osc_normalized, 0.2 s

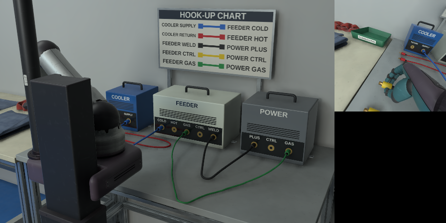R 356 580 873, 9 39 -92, 100 -5 8, 13, tips 15 31 124, 25 58 125, 7 60 125, -10 41 57, -22 42 51. Base. Camera -824 -765 1547, 82 49 -31, 51 -86 -2

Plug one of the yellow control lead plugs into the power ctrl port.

[0.151, -0.105, 0.120, -0.005, 0.027, -0.114, 0.99, 0.000, 0.000, 0.000, 0.000, 0.000, 0.000, 0.000, 0.000, 0.000, 0.000, 0.000, 0.000, 0.000, 0.000, 0.000, 0.000, 0.000, 0.000]
